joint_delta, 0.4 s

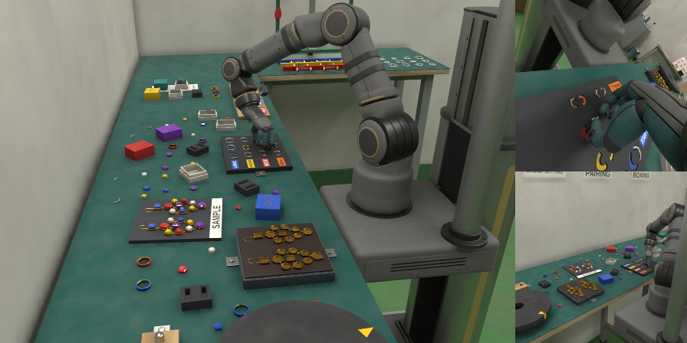R joints 70 29 29 96 2 91 -154, 298 -219 10, 0 0 -100, -40 92 0, 5, tips 15 26 91, 15 52 91, 5 36 62. Torso joints 396. Base. Camera 465 894 504, -12 -89 -45, -99 14 0

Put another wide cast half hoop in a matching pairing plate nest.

R500499500501501500500495t500505500i500495500m500500500 B500500500
